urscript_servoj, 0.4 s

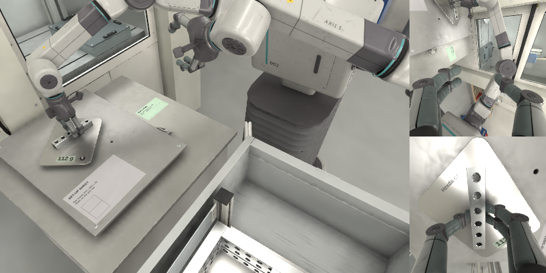R joints -47 140 11 51 -30 64 71, 699 -543 795, 0 0 -100, 0 100 0, 19, tips 0 -18 145, 12 18 146, -12 18 147. L joints 129 22 -82 93 145 -53 144, 523 -178 1166, -23 -83 -51, -13 -49 86, 59, tips 0 39 145, 12 -38 146, -12 -37 146. Torso joints 135. Camera 1008 244 1529, -56 -40 -73, -58 81 0
servoj([-0.8258, 2.4352, 0.1856, 0.8987, -0.5241, 1.1215, 1.2381]) # right
rq_move(217) # right
set_thumb([0.000, -0.018, 0.145]) # right
set_index([0.012, 0.018, 0.146]) # right
set_middle([-0.012, 0.018, 0.147]) # right
servoj([2.2559, 0.3783, -1.4270, 1.6306, 2.5231, -0.9222, 2.5159]) # left
rq_move(135) # left
set_thumb([0.000, 0.039, 0.145]) # left
set_index([0.012, -0.038, 0.146]) # left
set_middle([-0.012, -0.037, 0.146]) # left
set_torso([0.135])

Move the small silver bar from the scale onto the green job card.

servoj([-0.7825, 2.4315, 0.1741, 0.9251, -0.5374, 1.1338, 1.2484]) # right
rq_move(247) # right
set_thumb([0.000, 0.007, 0.133]) # right
set_index([0.012, -0.001, 0.139]) # right
set_middle([-0.012, -0.002, 0.138]) # right
servoj([2.2562, 0.3798, -1.4269, 1.6328, 2.5231, -0.9213, 2.5163]) # left
rq_move(134) # left
